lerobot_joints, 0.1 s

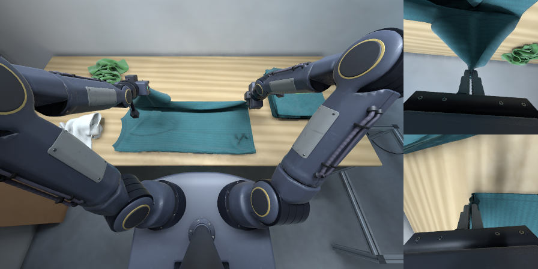R joints -2 33 -7 107 -42 20 -60, 531 -238 876, 38 0 -92, -92 0 -38, 4. L joints -40 17 -50 125 -14 -13 3, 524 254 1007, 81 0 -59, 0 100 0, 4. Torso joints 499. Base. Head 0 63. Camera 36 0 1492, 45 0 -89, 0 -100 0
{"right_j1.pos": -2.1, "right_j2.pos": 33.3, "right_j3.pos": -7.0, "right_j4.pos": 106.9, "right_j5.pos": -42.0, "right_j6.pos": 20.4, "right_j7.pos": -60.0, "right_grip.pos": 4, "left_j1.pos": -39.5, "left_j2.pos": 17.2, "left_j3.pos": -49.7, "left_j4.pos": 125.3, "left_j5.pos": -14.0, "left_j6.pos": -13.3, "left_j7.pos": 3.2, "left_grip.pos": 4, "t1.pos": 498.8, "forward.pos": 0.0, "left.pos": 0.0, "turn_left.pos": 0.0, "pan.pos": 0.1, "tilt.pos": 63.0}

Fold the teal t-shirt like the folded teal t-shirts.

{"right_j1.pos": -6.6, "right_j2.pos": 32.6, "right_j3.pos": -13.3, "right_j4.pos": 111.4, "right_j5.pos": -46.2, "right_j6.pos": 13.4, "right_j7.pos": -54.6, "right_grip.pos": 0, "left_j1.pos": -45.2, "left_j2.pos": 14.6, "left_j3.pos": -55.4, "left_j4.pos": 129.9, "left_j5.pos": -11.4, "left_j6.pos": -13.4, "left_j7.pos": -0.6, "left_grip.pos": 6, "t1.pos": 498.7, "forward.pos": 0.2, "left.pos": 0.0, "turn_left.pos": 0.0, "pan.pos": 0.1, "tilt.pos": 63.0}
